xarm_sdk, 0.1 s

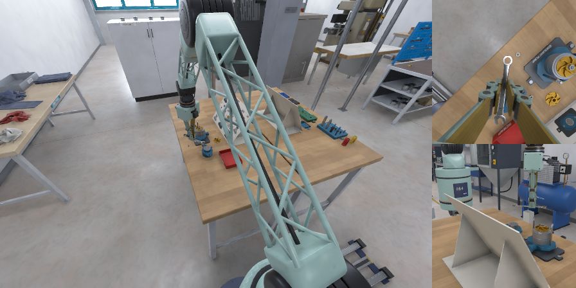R 925 43 159, 1 -1 -100, 62 -78 1, 12. Camera 59 182 858, 70 -25 -66, -34 -94 0
arm.set_servo_cartesian([925.2, 43.1, 159.4, 179.3, -0.3, 38.7])
arm.set_gripper_position(59)

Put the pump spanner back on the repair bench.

arm.set_servo_cartesian([893.7, 65.6, 136.0, 180.1, 0.3, 23.4])
arm.set_gripper_position(0)
